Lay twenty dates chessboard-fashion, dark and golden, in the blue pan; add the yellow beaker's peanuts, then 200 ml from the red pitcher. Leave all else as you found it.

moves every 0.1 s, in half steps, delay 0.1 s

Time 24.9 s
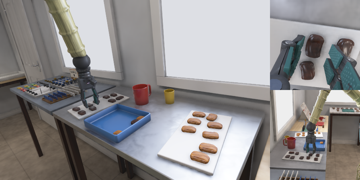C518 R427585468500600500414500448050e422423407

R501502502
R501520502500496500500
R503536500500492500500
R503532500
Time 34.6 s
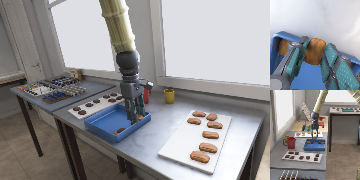C518 R488580407501600500435501424035e472414356

R464508512498508501500
R483506507
R495502504501500502500
R500500500
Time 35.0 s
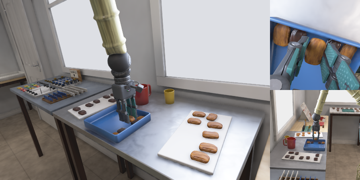C518 R482582409500600499432500427035e466413364

hold
R500502500
R500522500
R500540500
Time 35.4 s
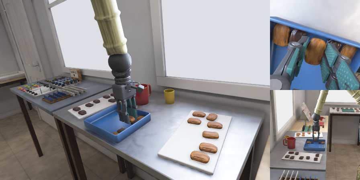C518 R482583409500600500432500427035e467414363

R500536500
R500520500
R499508498
R497502500500500500504
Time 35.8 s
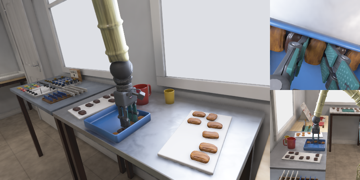C518 R482589409500600500432500427035e469418368

hold
hold
R500500500
hold
hold
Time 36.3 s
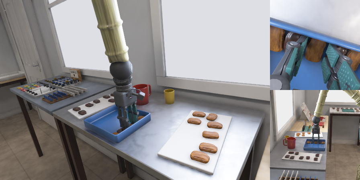C518 R482589409499600500432500427039e469419368

R500466500
R497436502
R476442515500502497500
R455468530500504500511
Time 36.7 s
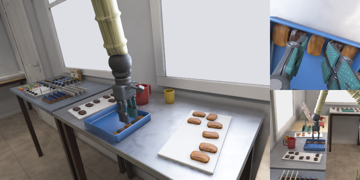C518 R481581409500600500432500427039e468414363

R436488547498506501500
R424496556500506500500
R418498558500506500500
R417498559500506500500
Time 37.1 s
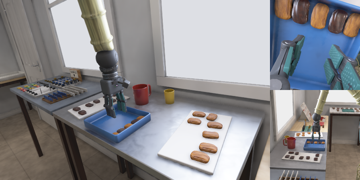C518 R467578420500600500429500430050e457410371

R418500558500506500500
R419502559501506502500
R419502559501506502500
R420502556501506502500
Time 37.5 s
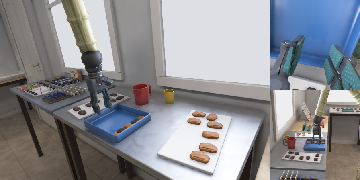C518 R449578433501600500426500433050e443410384

R420504556501506502500
R418506558501506502500
R419508559500506500500
R421508558500506500500
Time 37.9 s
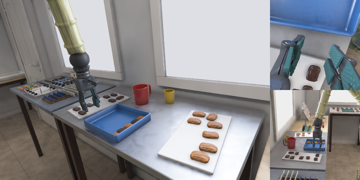C518 R431580446500600500422500437050e430412394

R430512549501506502500e465520533
R442514540501506502500e491522524
R463518527501504502500e507522520
R479518515501502502500e513520515
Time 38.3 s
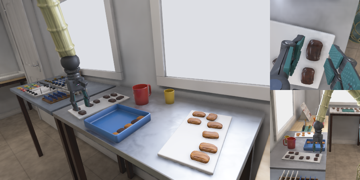C518 R417582456501600500420500440050e421416402

R490512507e510512507
hold
hold
hold
